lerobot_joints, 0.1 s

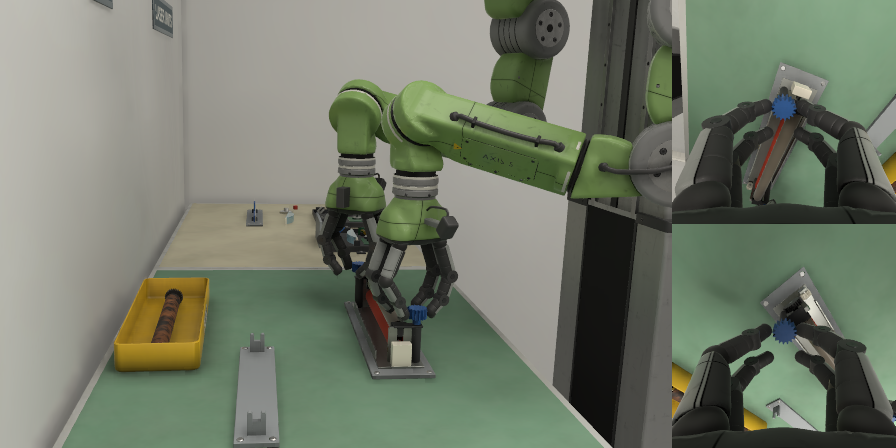R joints -16 -36 32 106 134 129 10, 303 -132 83, -1 0 -100, -77 64 0, 26, tips 19 -21 147, 18 21 146, -18 21 147, -18 -21 147. L joints -31 -32 22 114 132 131 -3, 271 84 83, 0 0 -100, 97 24 0, 26, tips 19 21 147, 18 -21 146, -18 -20 146, -18 21 146. Torso joints 825. Base. Camera 544 993 377, -18 -96 -19, -98 18 2
{"right_j1.pos": -16.4, "right_j2.pos": -35.6, "right_j3.pos": 32.2, "right_j4.pos": 105.9, "right_j5.pos": 133.7, "right_j6.pos": 129.0, "right_j7.pos": 9.9, "right_grip.pos": 21, "right_thumb_x.pos": 18.5, "right_thumb_y.pos": -20.8, "right_thumb_z.pos": 146.6, "right_index_x.pos": 18.4, "right_index_y.pos": 21.2, "right_index_z.pos": 146.4, "right_middle_x.pos": -18.4, "right_middle_y.pos": 20.9, "right_middle_z.pos": 146.6, "right_ring_x.pos": -18.4, "right_ring_y.pos": -20.9, "right_ring_z.pos": 146.6, "left_j1.pos": -30.9, "left_j2.pos": -31.8, "left_j3.pos": 21.6, "left_j4.pos": 114.0, "left_j5.pos": 132.3, "left_j6.pos": 131.0, "left_j7.pos": -2.7, "left_grip.pos": 20, "left_thumb_x.pos": 18.8, "left_thumb_y.pos": 20.6, "left_thumb_z.pos": 146.6, "left_index_x.pos": 18.4, "left_index_y.pos": -20.9, "left_index_z.pos": 146.2, "left_middle_x.pos": -18.4, "left_middle_y.pos": -20.5, "left_middle_z.pos": 146.2, "left_ring_x.pos": -18.4, "left_ring_y.pos": 20.5, "left_ring_z.pos": 146.3, "t1.pos": 824.5, "forward.pos": 0.0, "left.pos": 0.0, "turn_left.pos": 0.0}

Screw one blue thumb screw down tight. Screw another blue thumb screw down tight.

{"right_j1.pos": -18.1, "right_j2.pos": -38.6, "right_j3.pos": 35.2, "right_j4.pos": 104.8, "right_j5.pos": 134.7, "right_j6.pos": 127.3, "right_j7.pos": -16.8, "right_grip.pos": 20, "right_thumb_x.pos": 18.5, "right_thumb_y.pos": -20.7, "right_thumb_z.pos": 146.6, "right_index_x.pos": 18.4, "right_index_y.pos": 20.3, "right_index_z.pos": 146.3, "right_middle_x.pos": -18.4, "right_middle_y.pos": 20.6, "right_middle_z.pos": 146.7, "right_ring_x.pos": -18.4, "right_ring_y.pos": -20.6, "right_ring_z.pos": 146.4, "left_j1.pos": -29.2, "left_j2.pos": -29.6, "left_j3.pos": 18.8, "left_j4.pos": 115.4, "left_j5.pos": 131.7, "left_j6.pos": 131.7, "left_j7.pos": 24.6, "left_grip.pos": 20, "left_thumb_x.pos": 18.8, "left_thumb_y.pos": 20.6, "left_thumb_z.pos": 146.6, "left_index_x.pos": 18.4, "left_index_y.pos": -21.0, "left_index_z.pos": 146.1, "left_middle_x.pos": -18.4, "left_middle_y.pos": -20.7, "left_middle_z.pos": 146.3, "left_ring_x.pos": -18.4, "left_ring_y.pos": 20.8, "left_ring_z.pos": 146.4, "t1.pos": 824.6, "forward.pos": -0.1, "left.pos": 0.2, "turn_left.pos": 0.0}
